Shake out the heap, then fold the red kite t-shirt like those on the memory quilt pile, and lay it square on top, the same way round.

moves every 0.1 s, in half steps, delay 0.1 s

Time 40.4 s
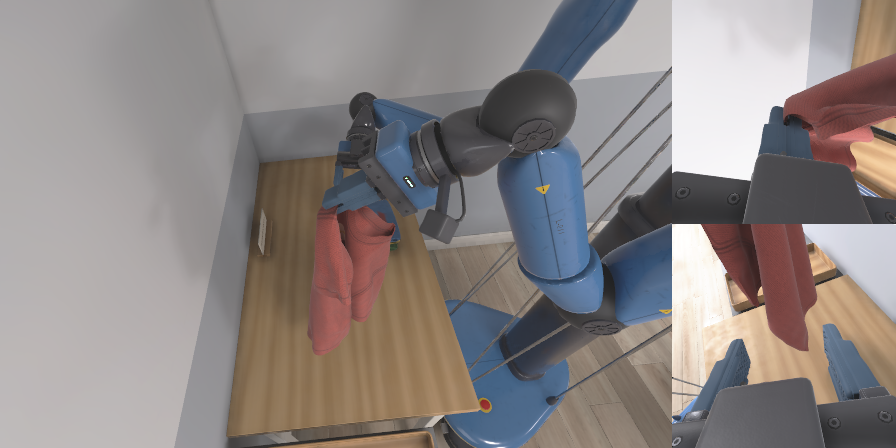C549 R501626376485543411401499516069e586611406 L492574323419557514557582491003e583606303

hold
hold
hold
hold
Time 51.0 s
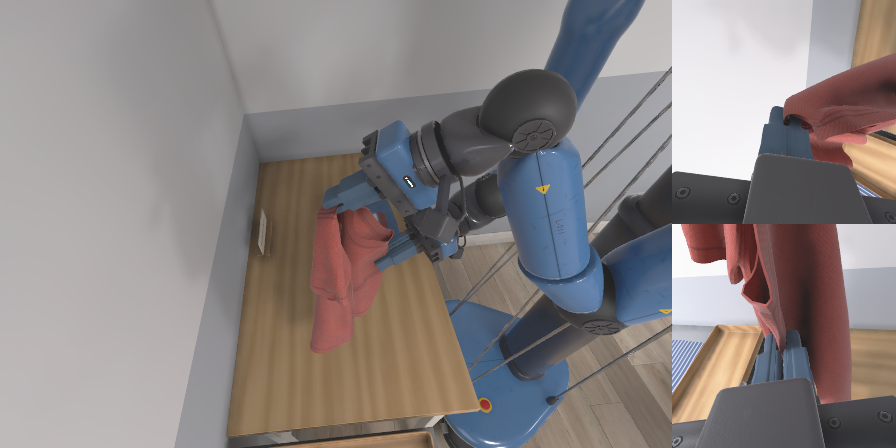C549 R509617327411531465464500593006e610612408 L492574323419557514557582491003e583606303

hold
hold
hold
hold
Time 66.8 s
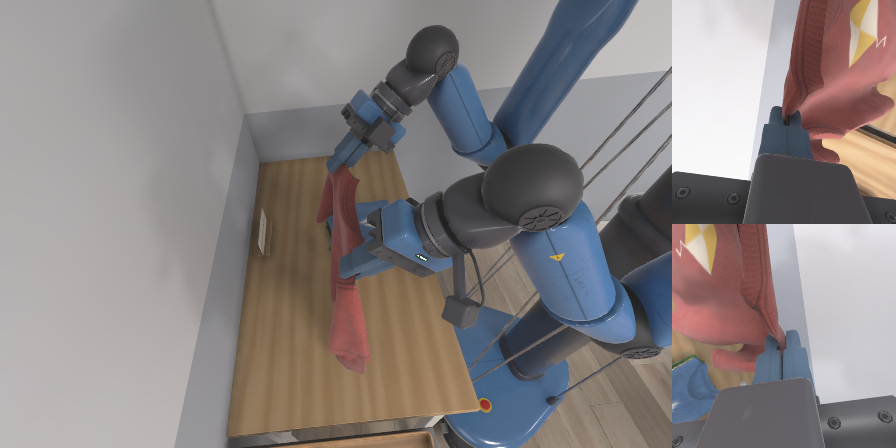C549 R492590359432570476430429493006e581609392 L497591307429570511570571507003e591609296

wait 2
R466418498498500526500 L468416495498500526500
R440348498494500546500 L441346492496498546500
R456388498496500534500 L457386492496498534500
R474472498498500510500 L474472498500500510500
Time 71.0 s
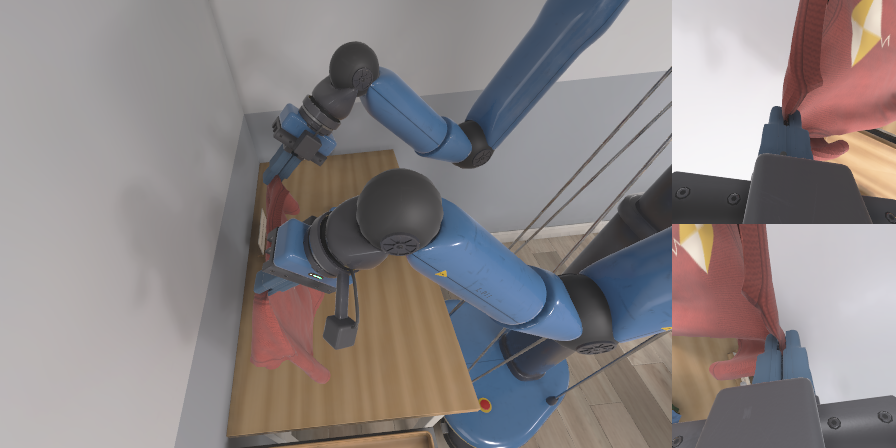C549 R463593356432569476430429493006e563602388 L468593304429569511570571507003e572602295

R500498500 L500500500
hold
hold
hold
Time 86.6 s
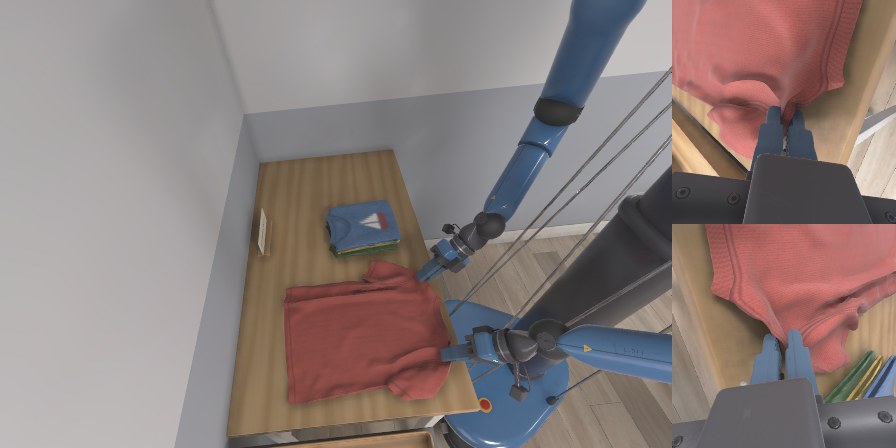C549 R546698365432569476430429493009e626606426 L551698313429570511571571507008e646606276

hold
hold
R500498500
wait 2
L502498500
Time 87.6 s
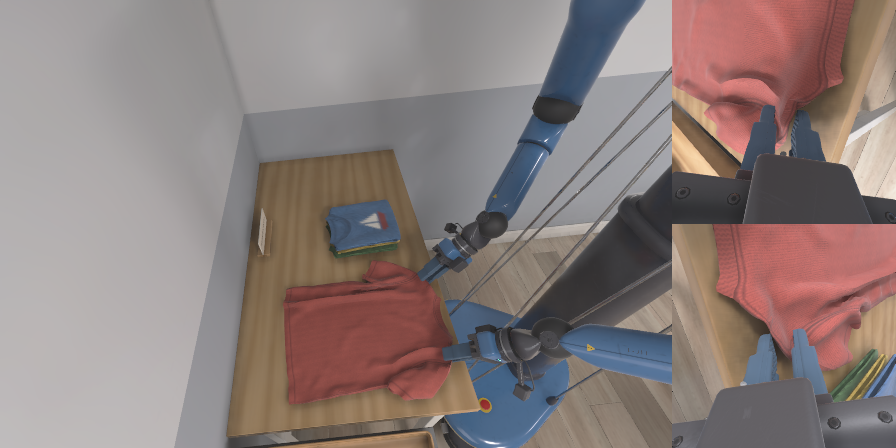C549 R549698365434571476429430493018e626606428 L554698313431571510572569507018e647605274

R530494503499500496500 L528492503501500496500
R522492504501500494509 L522492500501500494509
R512488502502500490500 L512488500500498488500
R506484501503500484518 L506484501501500484518
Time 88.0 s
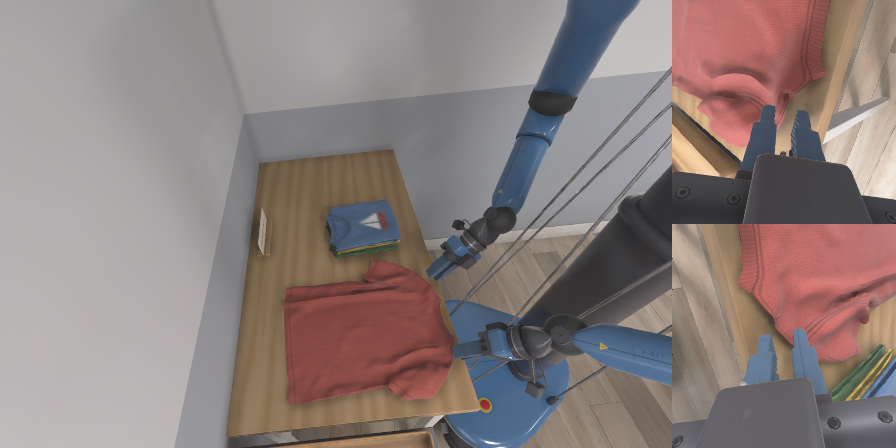C549 R554696366437574476425434493018e625604433 L560696313434574510575566507018e648604268

R500474500501500482500 L502476500503500482500
R500466500501500482517 L500466500503500482527
R498460500503500482500 L496458501501500482500
R494458499503500484500 L494458501501502484500
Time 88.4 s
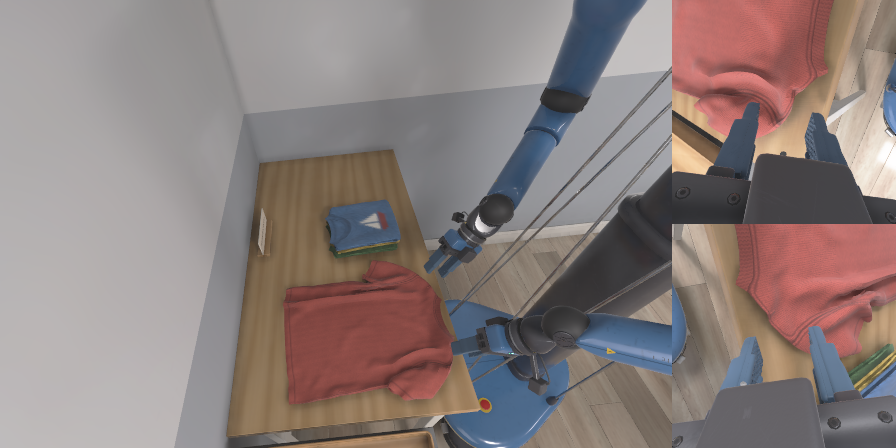C549 R555690366447582478417445492045e631603432 L560690313444582511583555509045e653602271

R494472497500500490500 L496474501502502490500
L498492500501500496500
hold
L500500500
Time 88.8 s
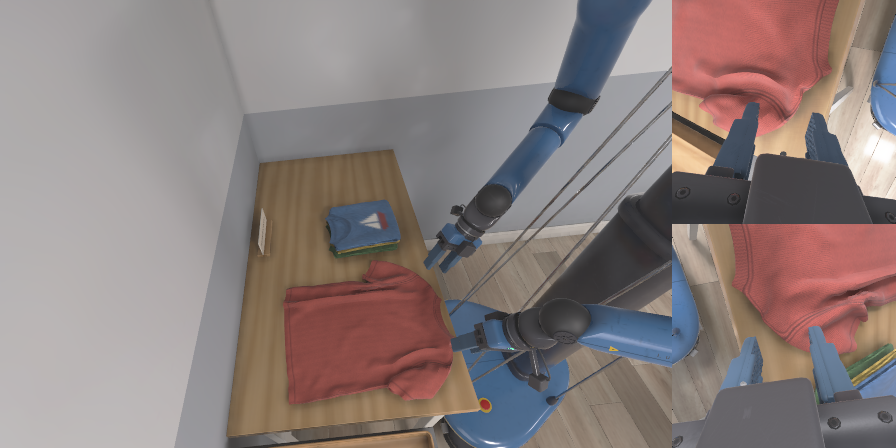C549 R554685366453585478414450492045e635603429 L559685313450586512586550509045e655602275

R498500502500502500503 L500500500500498500503
R491500505499514496500 L493500493503486494500
R483498507496528489504 L484498487506472491504
R478498510494534487500 L478498486508466489500
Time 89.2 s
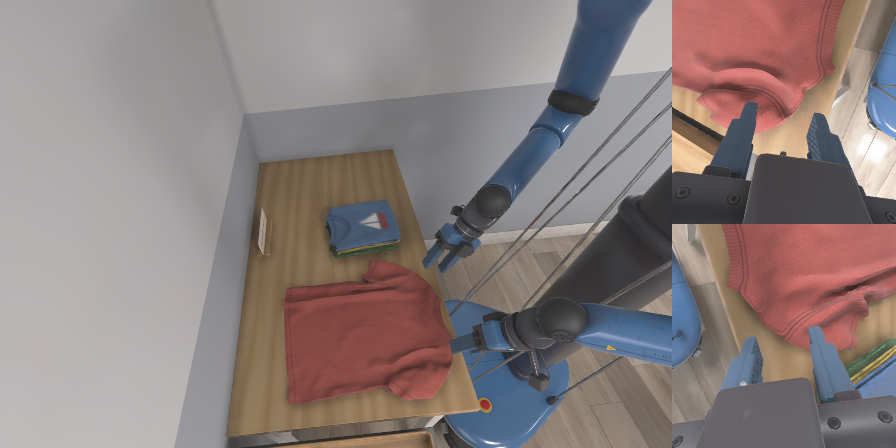C549 R553685367453586481412452499045e634603429 L558685312451587510587547516049e654603276

R476498510496534487505 L478498484508466489500
R476498510496534487500 L480498484506466489500
R478498510496534487500 L480498484506466489504
R480498511496534487500 L480498484506466489500
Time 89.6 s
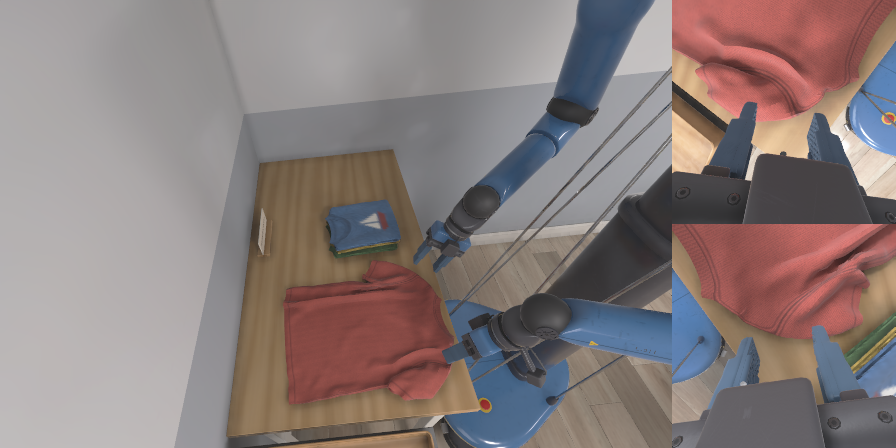C549 R547685369458590489411462524051e632606423 L554685309457590503583538541053e650605280

R480498509496534489505 L482498485506466489500
R480498509496534489500 L482498487506466489500
R478498508496534487500 L482498487508466489505
R480498509494534487500 L482498487508466489500
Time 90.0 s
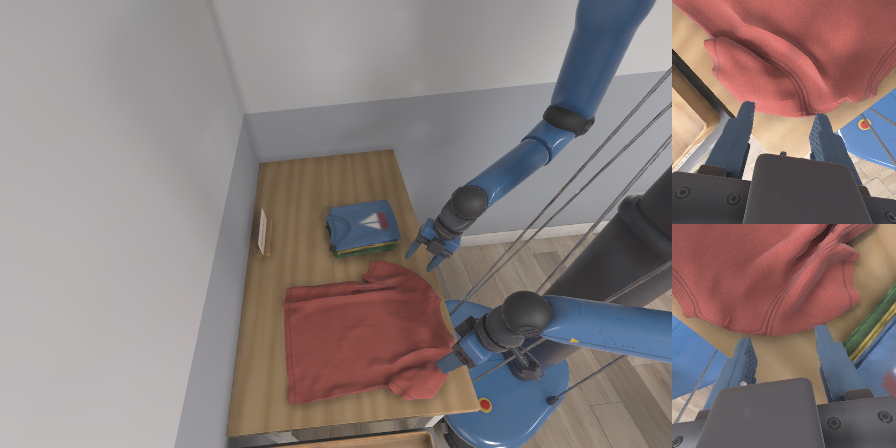C549 R543684371464593496417471548056e628608417 L550685306464593497572529563058e645608284

R478498508494534487504 L482498485506466489500
R478498508496534487500 L482498485506466489500
R480498509496534487500 L480498486506466489504
R480498509496534487500 L480498486506466487500
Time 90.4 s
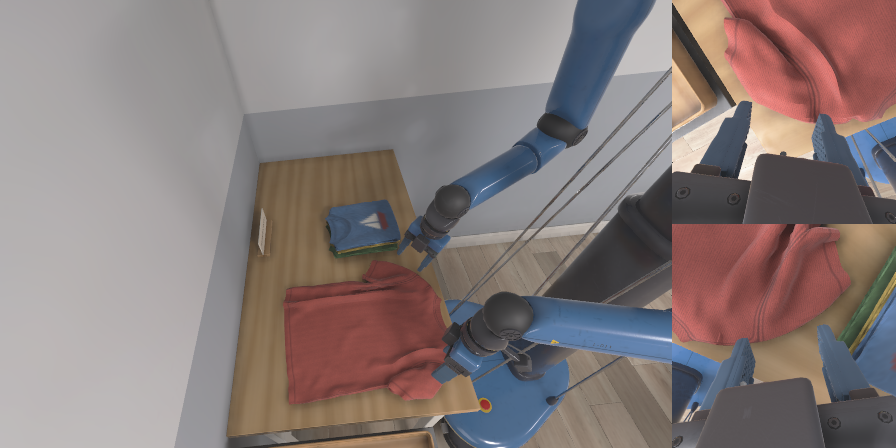C549 R538684373473596500430481569060e623610411 L546684303474596494555520581062e638610288

R480496509496534489504 L482496489508466487500
R481498507496532489500 L484496487508466489500
R481498507496532487500 L484498487506466489504
R479496506496534487500 L482498489506466489500
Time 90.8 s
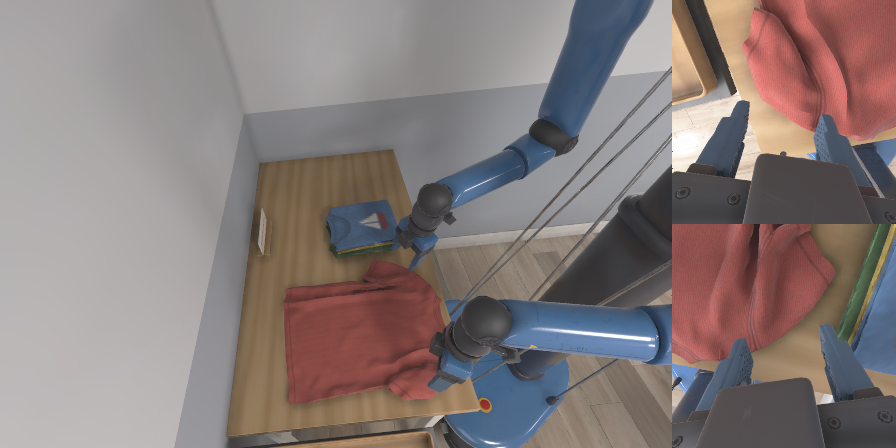C549 R534684374483598502449489585064e617612406 L542684300484599495533511594066e630612291

R481496507496534487504 L482498489506466489500
R480498509496534487500 L482496489506468489500
R481498507494534487500 L482496489508468489504
R481496507494534487500 L482496489508466489500
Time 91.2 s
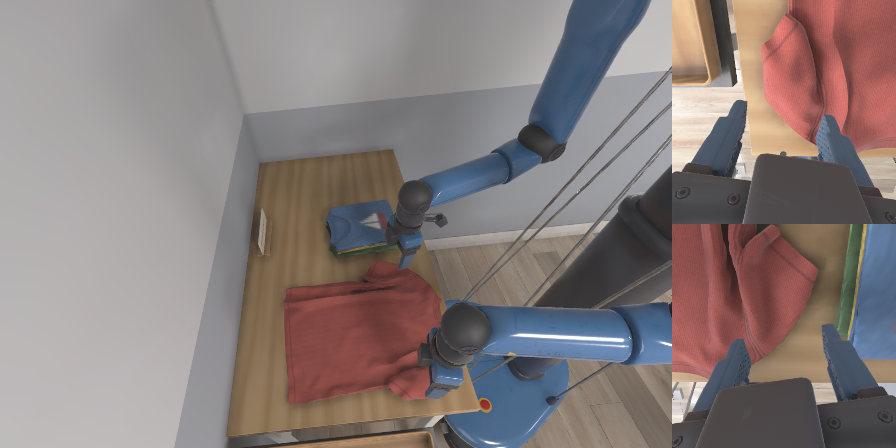C549 R529683376493600502472496596068e609613402 L537683297493600497509504600070e621613293

R481496505496532489500 L484498489506468489500
R487498502499520494500 L489498492503480492500
R498498502500506498503
hold
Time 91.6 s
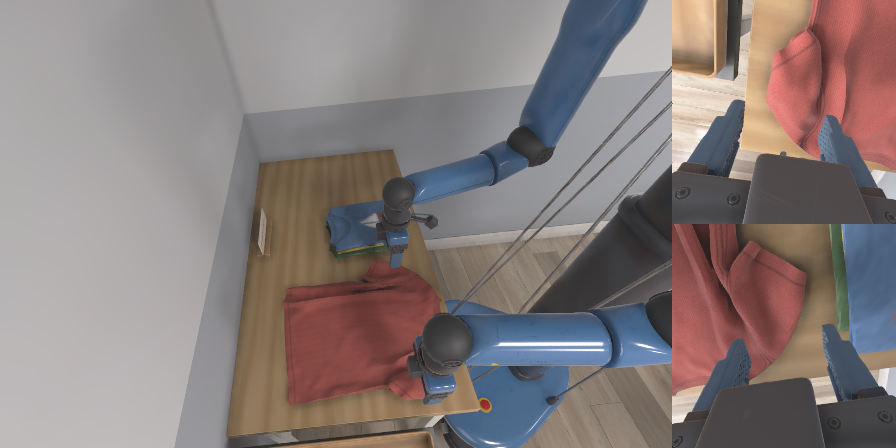C549 R526683377500600500490500600068e602613400 L534683295500600500490500600070e614613293

R502500500
hold
hold
hold
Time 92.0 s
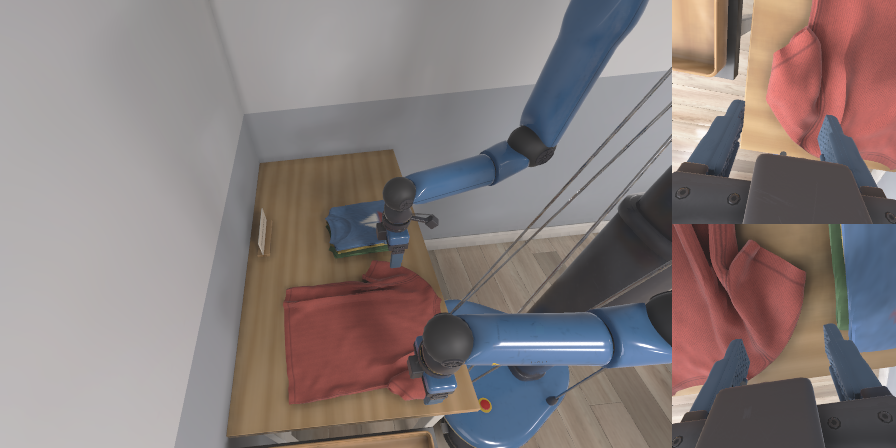C549 R527683377500600500490500600071e602613400 L535683295500600500490500600070e614613293

R486512508492508501489 L487512492506500501489
R477524514486516500478 L474526483512500502479
R475530516486518500500 L471530481516500503500
R478530512486518502467 L474530485516500503468
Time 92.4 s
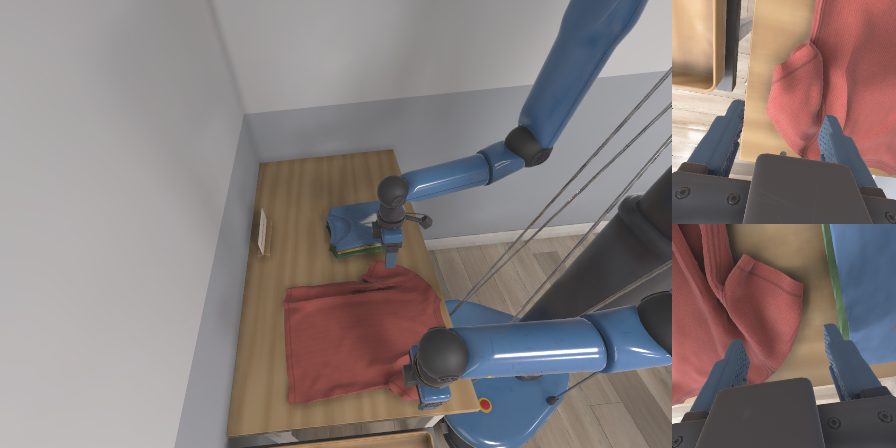C549 R523686379500600494498506600070e600613399 L531687293499600506490494599070e611613293

R480530509484518501500 L481530491514500502500
R487530504486516500500 L487530496514500502500
R492532501492510501500 L492532499
R496534499 L494534501502500500500
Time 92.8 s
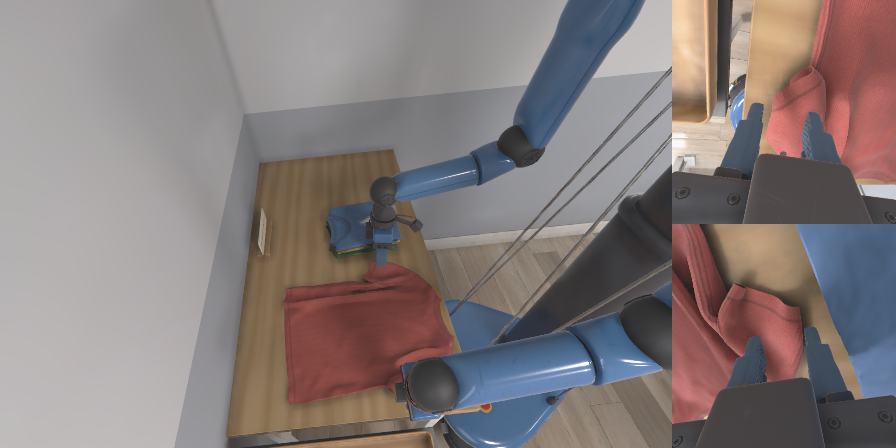C549 R519694380499599483510517598038e597613399 L527694291498599517490483598038e605612292

R498534502 L498534502
R498530502 L498530502
R498522500 L500522502
R500514500 L500514500
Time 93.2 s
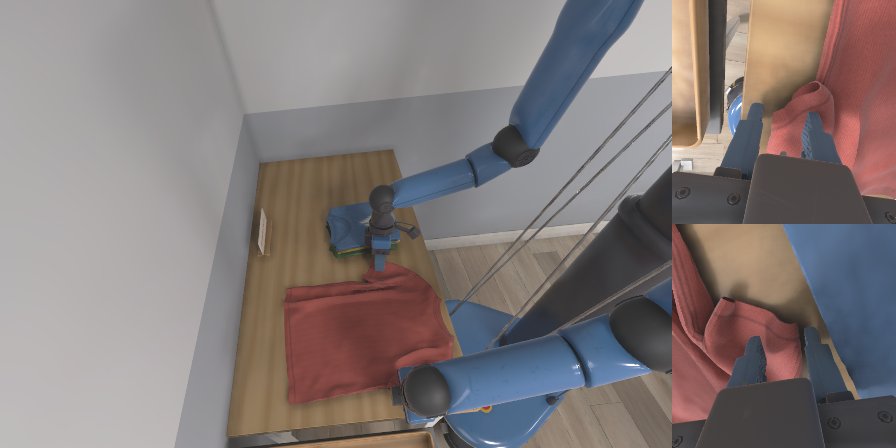C549 R519701380498598483511518598038e594612399 L526701292498599517490483598038e601612291

R500508500 L500508500
R500504500 L500504500
R502504500
L500500500
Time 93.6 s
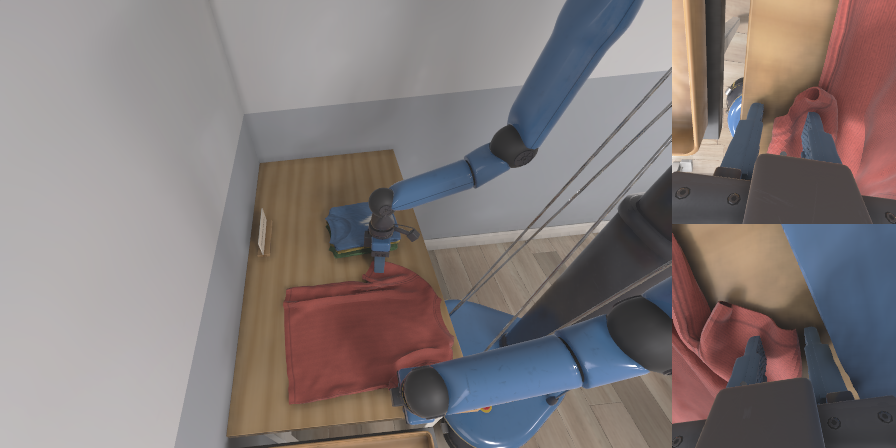C549 R519702380498598483510517598038e592612399 L527703292498599517490483598038e600611291

hold
hold
R500500500500500500494 L500500500500500500494
hold
L500500500
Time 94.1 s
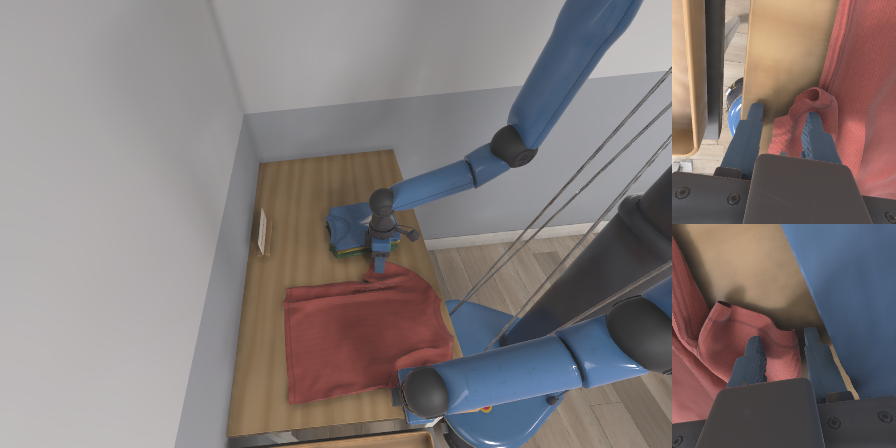C549 R519703380498598483510517598038e593612399 L527703292498599517490483598037e600611291

hold
R500500500500500500493 L500500500500500500494
hold
R500500500 L500500500
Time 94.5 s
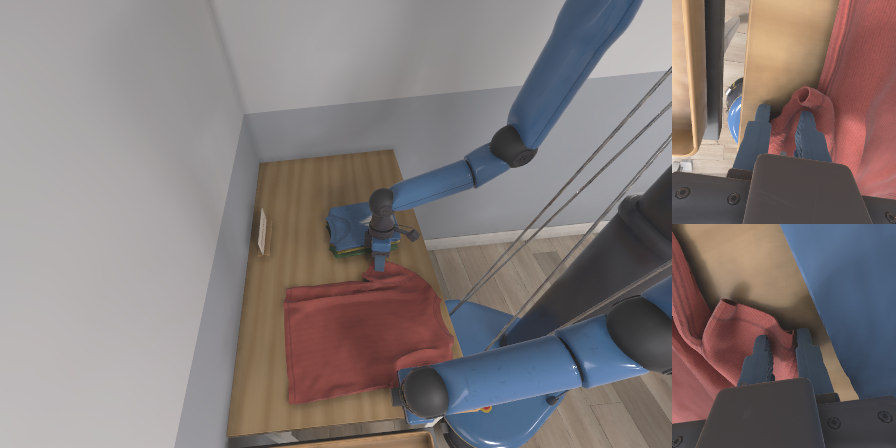C549 R519703380498598483510517598025e593612399 L526703292498599517490483598026e600611291

hold
R500500500500500500493 L500500500500500500492
hold
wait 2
R500500500500500500494 L500500500500500500494
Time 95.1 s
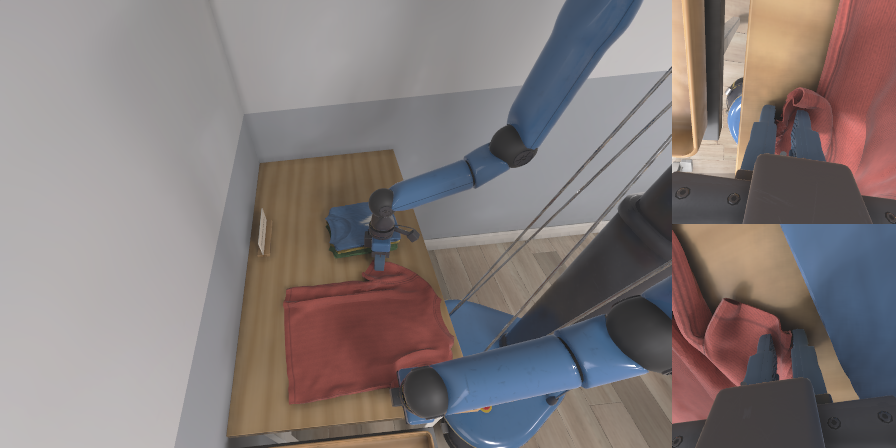C549 R519703380498598483510517598018e592612399 L526703292498599517490483598018e599611291

hold
hold
hold
R500500500500500500496 L500500500500500500496
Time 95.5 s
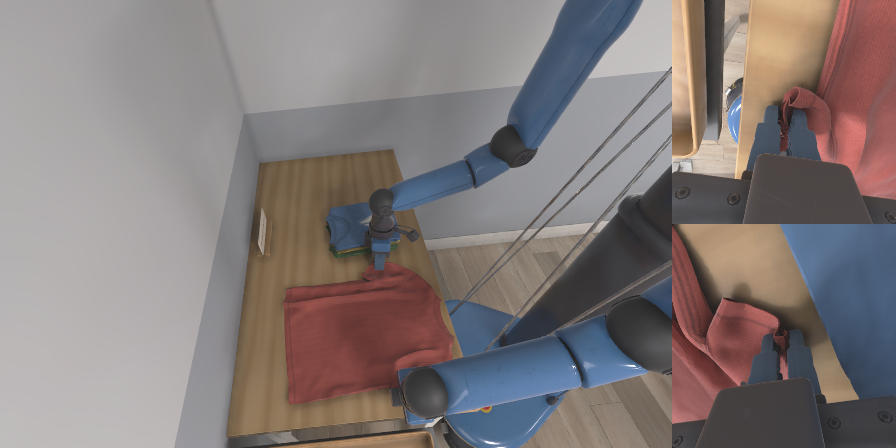C549 R519703380498598483510517598012e592612399 L526703292498599517490483598012e599611291

hold
hold
hold
R500500500500500500495 L500500500500500500495
hold
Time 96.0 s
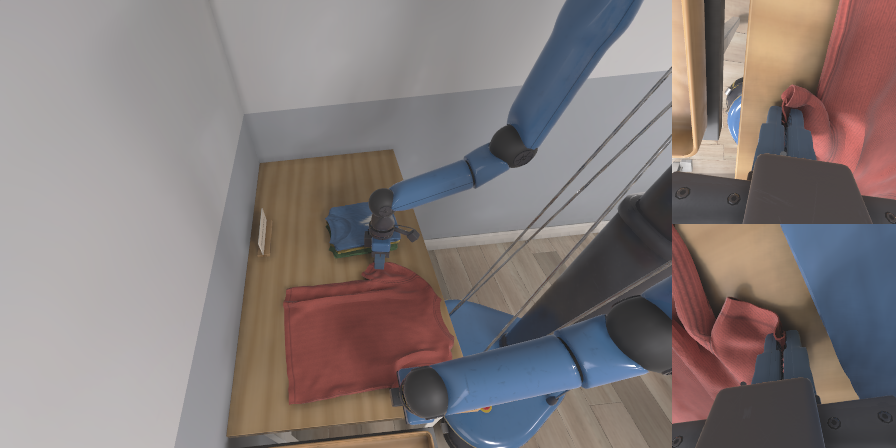C549 R519703380498598483510517598007e592612399 L526703292498598517490483598007e599611291

hold
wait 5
R503488505496508501500 L503488496504496501500
R505476507492516501500 L503476492508492501500
R505474509490520500500 L504474490510492502500
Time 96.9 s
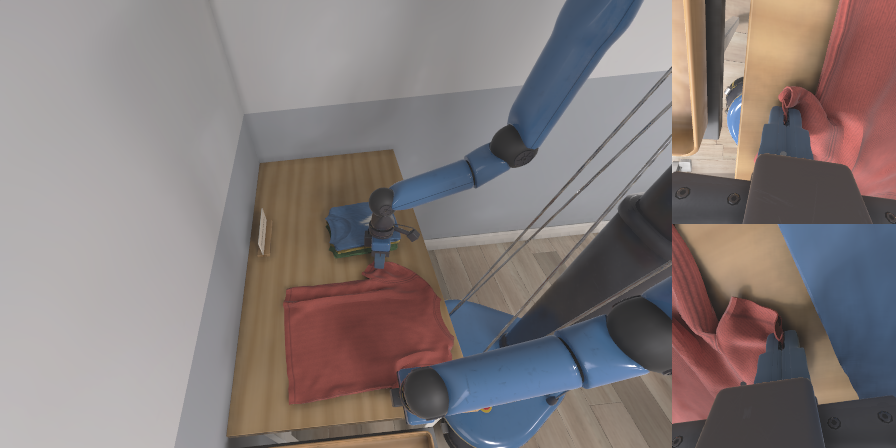C549 R519702381497598482513519597004e594612399 L527702291498598518489482598003e600612291

R505478509492520501500 L506480491508492501500
R505484509491518503500 L506486491508490501500
R504488513493518503500 L504490490508488501500
R506490513493518503500 L504492490508488501500
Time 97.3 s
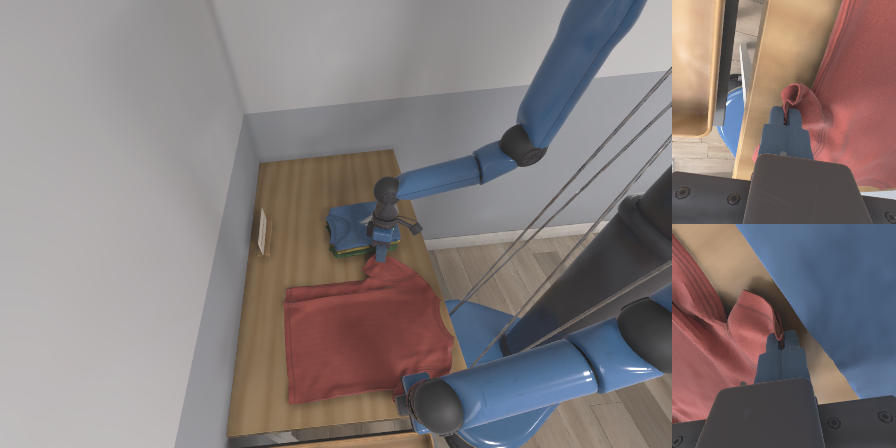C549 R520697383493597476526525593004e599613400 L528697289495597524483475595003e604612291

R506490513493518503500 L504494490506488501500
R505492515493518503500 L504494490506488501500
R505494515493520503500 L506496491506488501500
R505496515493520503500 L506496491508488501500
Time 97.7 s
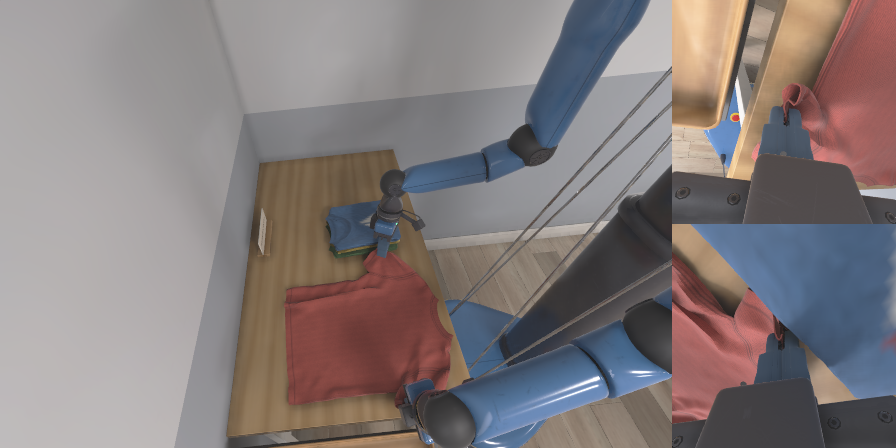C549 R521695386488595472538530587004e604613400 L528696287492595529475470592003e606612290

R505498515495516503500 L504498490506490501500
R502498511498510502500 L503498494504494501500
R501500504
L500500500
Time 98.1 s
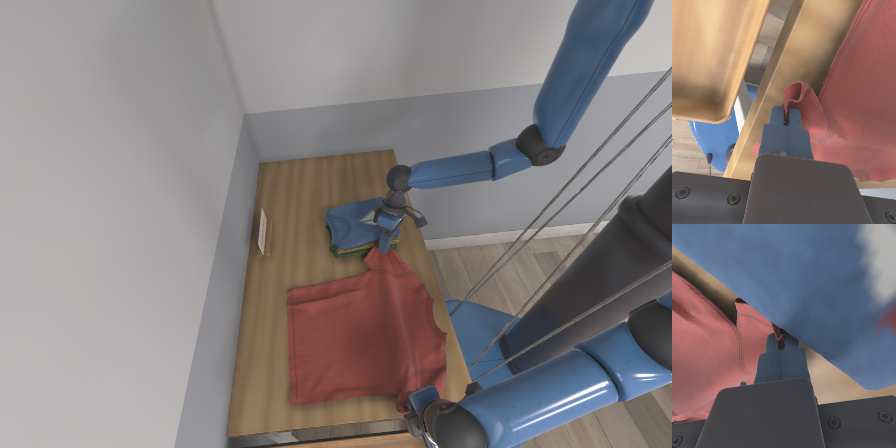C549 R522694389483594470548534581004e608613400 L529695285489594532469466589003e607612290

hold
hold
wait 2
R501482496505496507500 L500502498496500499500
R502464490512492512500 L500504498494500499500
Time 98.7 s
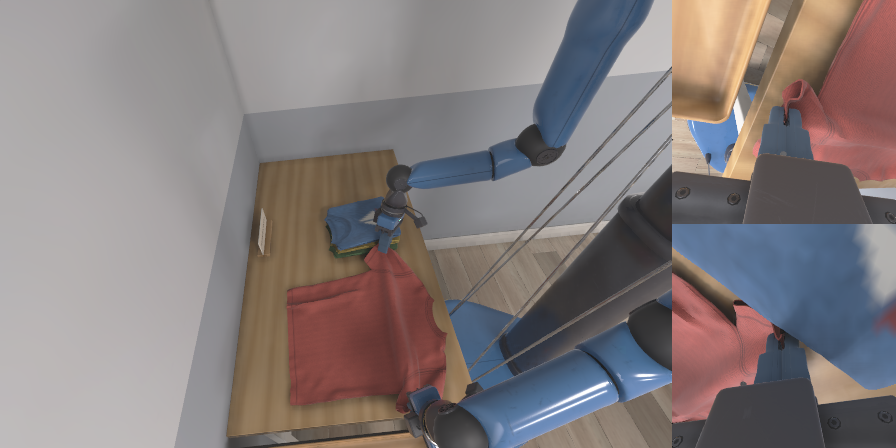C549 R522694389483594471548534581004e608613400 L529695285489594532469466589003e607612290

R503460484514490515500 L502506500494500497500
R503462480513490517500 L504506501494500497500
R504466478513490517500 L502504498492500499500
R502470476514490515500 L500506498492500499500
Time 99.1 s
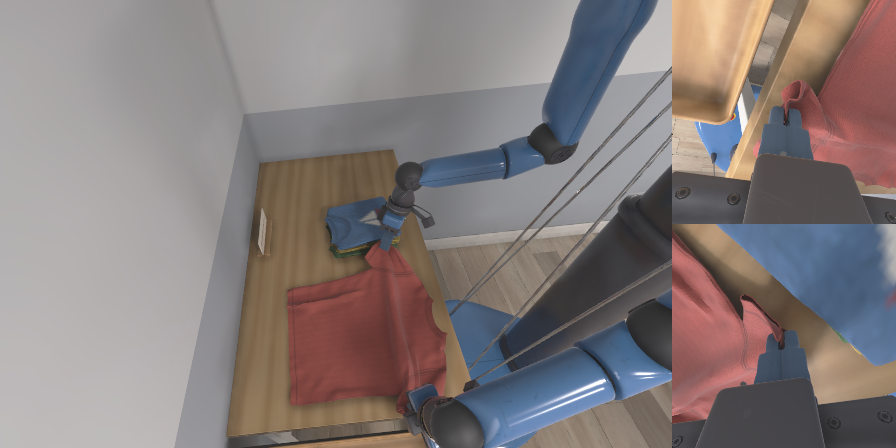C549 R523686386474594478538531587004e615612401 L529697285490595528468470590003e607612290

R502476474514490515500 L500506500494500497500
R503480470514490515500 L500504500494500497500
R504482466514484515500
R507484463516478513500
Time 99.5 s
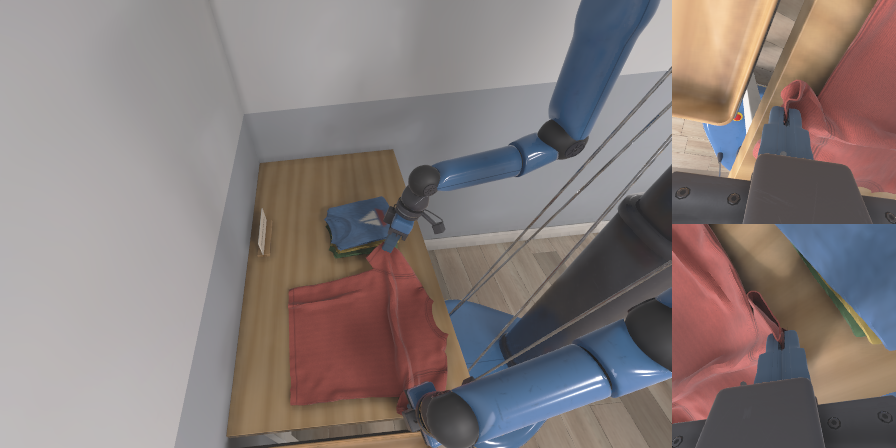C549 R523681380465593486528524593004e621611404 L530698285492597523468476591003e606612291

R508486457516478513500 L502500500
R508488453516478511500
R507488450516476511500 L500500500
R505490448516476511500
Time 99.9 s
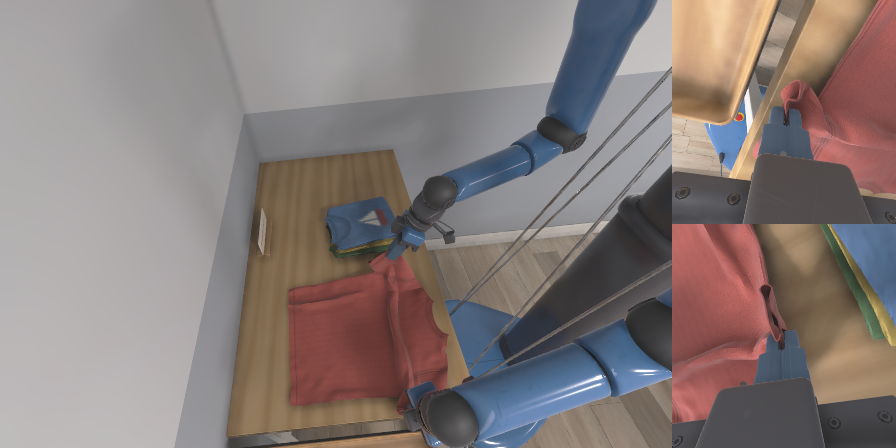C549 R525678371458590492511514598004e621611408 L530698285492597523468476592003e607612291

R505492446516476513500
R505496448516476511500
R507502448516476503500
R509506449517476495500
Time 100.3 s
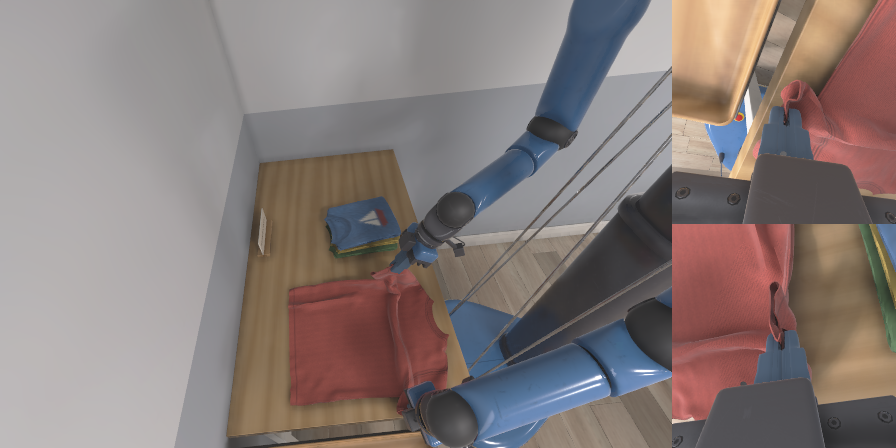C549 R526676359451587495492501600004e617611410 L530698285492597523468476592003e606612291

R507510446518476491500
R505514446516476489500
R507518448516476489500
R506520452516476491500
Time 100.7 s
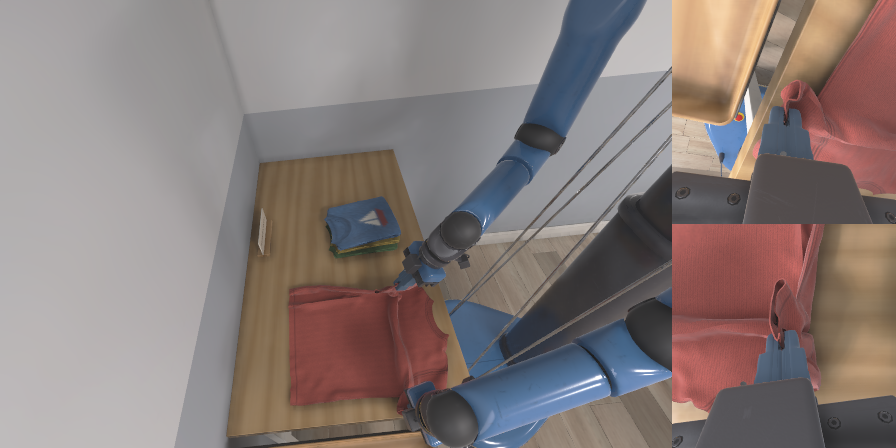C549 R528678347456590498474489596004e608613405 L530698285492597523468476592003e606612291

R506520456516476491500
R507522461518478489500
R506524467518482489500
R503524472518486489500
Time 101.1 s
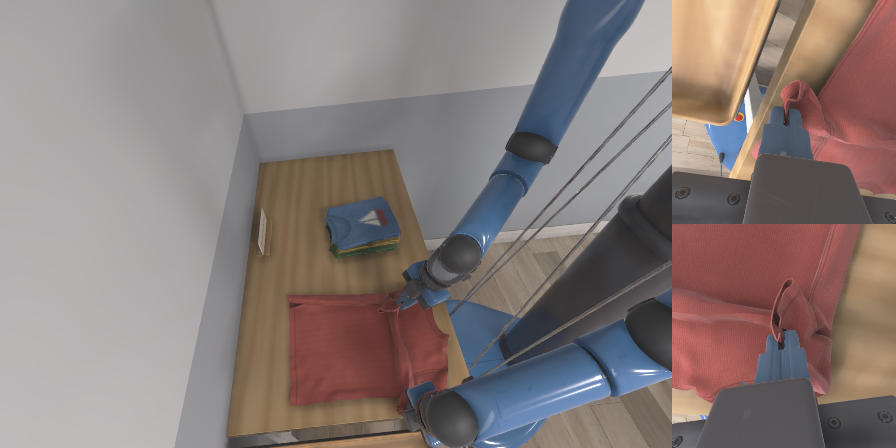C549 R529683338463593503457480588004e601613396 L530698285492597523468476592003e606612291

R502528474518490489500
R504532476518490489500
R504534478518490489500
R503534482518490489500
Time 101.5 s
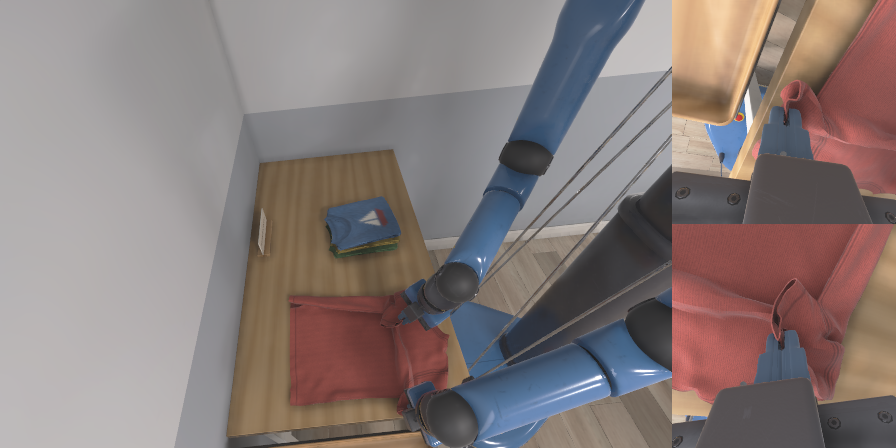C549 R530690332470594514447472580004e593611385 L530698285492597523468476592003e606612291

R503536484519490487500
R502536488516490489500
R501522492509494493500
hold
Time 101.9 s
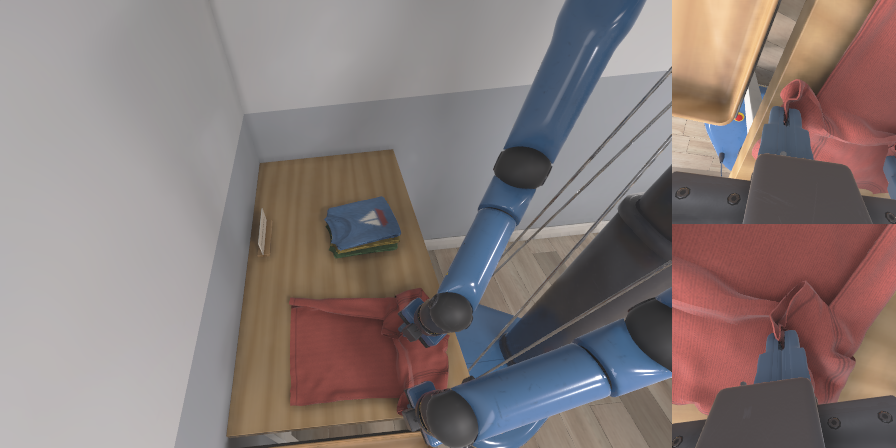C549 R530698328477594525439466571004e584606372 L530698285492597523468476592003e606612291

hold
hold
hold
L500500500
